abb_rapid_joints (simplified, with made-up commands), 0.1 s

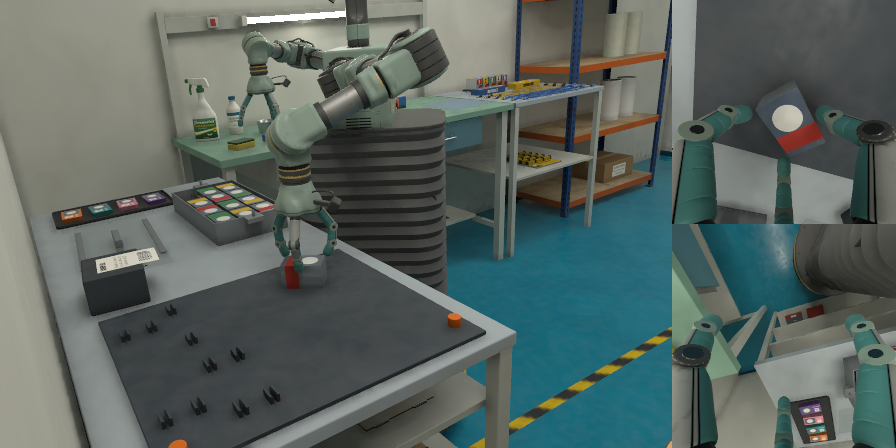R joints 100 48 -82 126 -117 121 133, 385 -203 199, 0 0 -100, 10 100 0, 142, tips 0 -82 147, 71 41 147, -71 41 147. L joints 70 130 -95 111 -107 78 49, 73 634 64, 0 0 -100, -3 100 0, 81, tips 0 49 147, 42 -24 146, -42 -24 146. Torso joints 316. Base. Camera -182 1588 478, 18 -92 -34, -98 -16 -8
T_ROB_R: MoveAbsJ [99.8,48.1,-82.3,125.7,-117.5,121.1,133.1], v10, fine, tool0;
T_ROB_R: g_MoveTo 142.1;
T_ROB_R: Set_thumb [0.0,-81.8,146.7];
T_ROB_R: Set_index [70.7,40.8,146.7];
T_ROB_R: Set_middle [-70.7,40.8,146.7];
T_ROB_L: MoveAbsJ [69.7,129.6,-94.8,111.2,-107.1,78.3,49.4], v10, fine, tool0;
T_ROB_L: g_MoveTo 81.1;
T_ROB_L: Set_thumb [0.0,48.6,146.8];
T_ROB_L: Set_index [42.2,-24.1,146.3];
T_ROB_L: Set_middle [-42.0,-24.4,146.5];
Set_torso [315.8];
Set_base [0.0,0.0,0.0];

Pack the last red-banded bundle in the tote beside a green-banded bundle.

T_ROB_L: MoveAbsJ [70.5,129.0,-97.1,110.9,-107.7,76.6,50.3], v100, fine, tool0;
T_ROB_L: g_MoveTo 61.9;
T_ROB_L: Set_thumb [0.0,36.6,146.8];
T_ROB_L: Set_index [31.2,-18.1,146.3];
T_ROB_L: Set_middle [-32.0,-18.4,146.4];
Set_base [-0.3,0.1,0.0];
